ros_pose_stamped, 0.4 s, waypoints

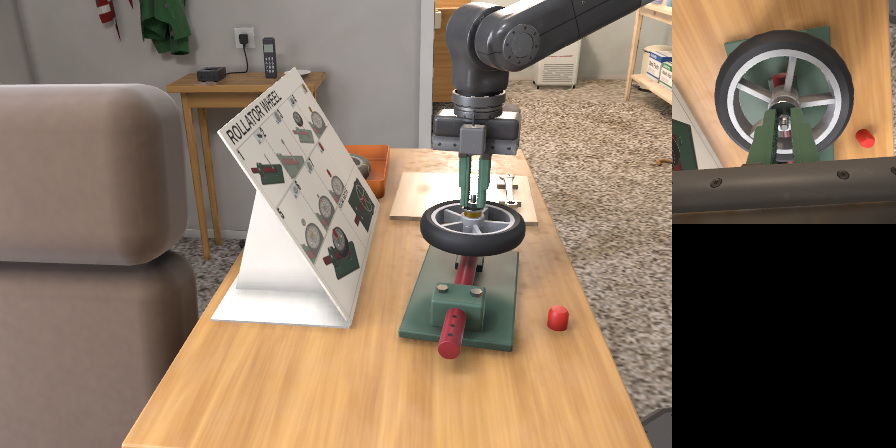R 649 0 125, -1 0 -100, -88 48 0, 12. Camera 952 790 457, -12 -91 -41, -99 15 -4
pose: {position: {x: 0.6489, y: -0.0004, z: 0.1250}, orientation: {x: 0.511, y: -0.860, z: 0.000, w: 0.004}}
gripper: {position: 0.0118}

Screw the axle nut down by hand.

pose: {position: {x: 0.6492, y: 0.0004, z: 0.1255}, orientation: {x: 0.509, y: -0.861, z: 0.000, w: 0.003}}
gripper: {position: 0.0378}
